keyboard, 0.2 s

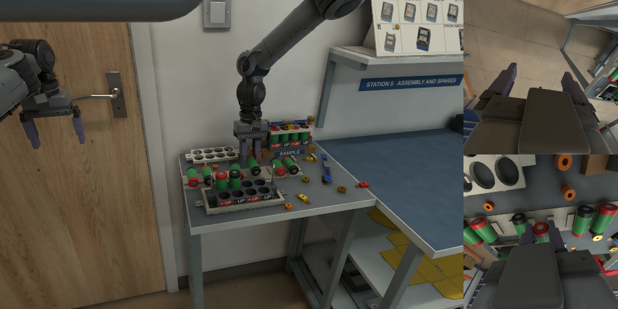R 68 452 776, 2 99 -13, 95 2 30, 31. L -437 333 642, 0 100 0, 95 0 30, 94. Base. Camera 507, 1 49 87, 100 -2 0

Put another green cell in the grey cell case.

R> a1 r22 s15 i11 q5 j4 x31
